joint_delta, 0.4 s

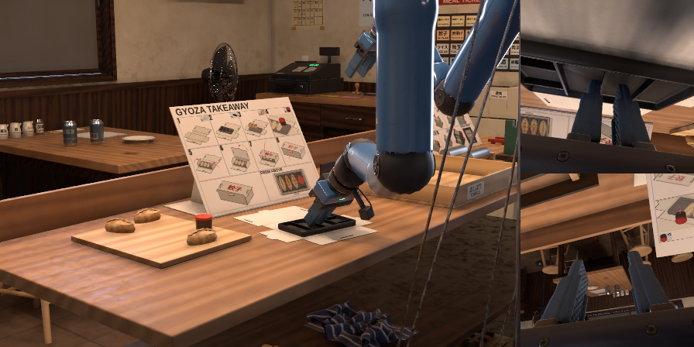R joints 19 31 109 12 -100 -12, 652 -360 1140, 64 0 -77, 0 100 0, 44. L joints -38 -13 103 -26 -56 41, 443 32 825, 67 -7 -74, 10 100 0, 16. Torso joints 726. Base. Camera -658 1217 1241, 72 -67 -19, -68 -73 -1

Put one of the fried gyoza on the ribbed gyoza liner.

R500500501500500500500 L488496536497462504500 B500500500
